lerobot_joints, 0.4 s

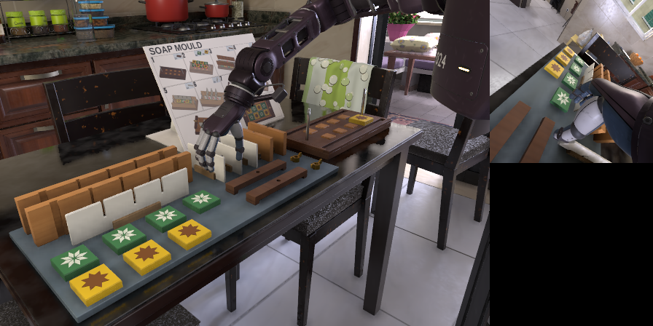R joints 72 73 -101 114 72 -29 2, 423 -229 848, -1 0 -100, 72 69 -1, 62, tips 13 2 105, 18 77 106, 3 77 106, -11 77 102, -23 78 91. Torso joints 672. Base. Camera 349 471 1166, 4 -91 -42, -100 -4 -1
{"j1.pos": 71.6, "j2.pos": 73.4, "j3.pos": -101.4, "j4.pos": 113.9, "j5.pos": 71.7, "j6.pos": -29.5, "j7.pos": 1.6, "grip.pos": 77, "thumb_x.pos": 12.9, "thumb_y.pos": 2.4, "thumb_z.pos": 104.6, "index_x.pos": 17.6, "index_y.pos": 76.6, "index_z.pos": 105.5, "middle_x.pos": 3.4, "middle_y.pos": 77.0, "middle_z.pos": 105.7, "ring_x.pos": -10.5, "ring_y.pos": 76.9, "ring_z.pos": 102.2, "little_x.pos": -23.1, "little_y.pos": 78.3, "little_z.pos": 90.5, "t1.pos": 671.7, "forward.pos": 0.0, "left.pos": 0.0, "turn_left.pos": 0.0}

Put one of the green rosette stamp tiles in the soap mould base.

{"j1.pos": 70.5, "j2.pos": 60.7, "j3.pos": -101.3, "j4.pos": 103.8, "j5.pos": 74.2, "j6.pos": -28.5, "j7.pos": -2.6, "grip.pos": 77, "thumb_x.pos": 13.0, "thumb_y.pos": 3.0, "thumb_z.pos": 104.6, "index_x.pos": 17.6, "index_y.pos": 76.5, "index_z.pos": 105.5, "middle_x.pos": 3.4, "middle_y.pos": 77.5, "middle_z.pos": 105.8, "ring_x.pos": -10.5, "ring_y.pos": 77.1, "ring_z.pos": 102.2, "little_x.pos": -23.0, "little_y.pos": 78.4, "little_z.pos": 90.6, "t1.pos": 671.8, "forward.pos": 0.1, "left.pos": 0.1, "turn_left.pos": 0.0}
